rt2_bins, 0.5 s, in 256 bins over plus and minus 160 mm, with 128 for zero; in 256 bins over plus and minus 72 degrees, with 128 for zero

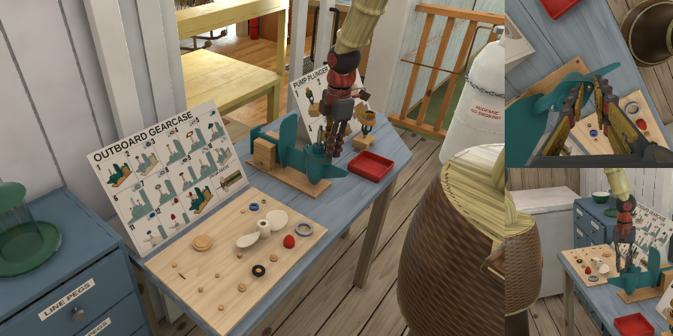R 539 -41 166, 0 0 -100, -96 27 0, 17. Base. Camera -74 651 764, 67 -45 -60, -56 -83 0

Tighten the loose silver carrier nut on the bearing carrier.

0 128 128 126 128 128 132 221 128 128 128
